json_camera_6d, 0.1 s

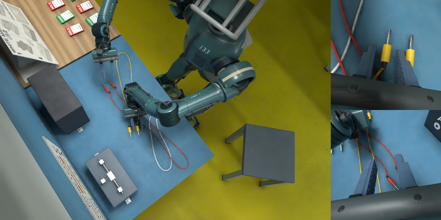R -268 -167 1363, 8 88 46, -97 18 -16, 32. L -141 87 1451, 7 88 46, -97 16 -16, 32. Base. Camera 2227, 10 -31 -94
{"right": {"position": [-0.268, -0.167, 1.363], "rotation": [0.226, 0.435, -0.872, -0.971, 0.177, -0.163], "gripper": 0.032}, "left": {"position": [-0.141, 0.087, 1.451], "rotation": [0.214, 0.440, -0.872, -0.974, 0.165, -0.156], "gripper": 0.032}, "base": [0.000, 0.000, 0.000]}

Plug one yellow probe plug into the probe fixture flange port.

{"right": {"position": [-0.268, -0.167, 1.363], "rotation": [0.226, 0.435, -0.872, -0.971, 0.177, -0.163], "gripper": 0.032}, "left": {"position": [-0.141, 0.087, 1.451], "rotation": [0.214, 0.440, -0.872, -0.974, 0.165, -0.156], "gripper": 0.000}, "base": [0.000, 0.000, 0.000]}
